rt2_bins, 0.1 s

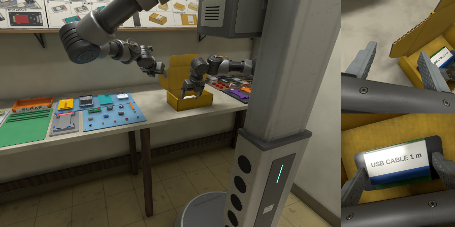R 433 14 43, 34 0 -94, 1 -100 0, 99. L 497 177 175, 56 -56 -60, -70 -71 1, 64. Base. Camera -502 547 463, 82 -36 -44, -40 -92 1

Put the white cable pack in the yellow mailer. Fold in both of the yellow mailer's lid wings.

0 128 128 132 128 128 128 26 128 128 128 128 128 128 107 128 128 128
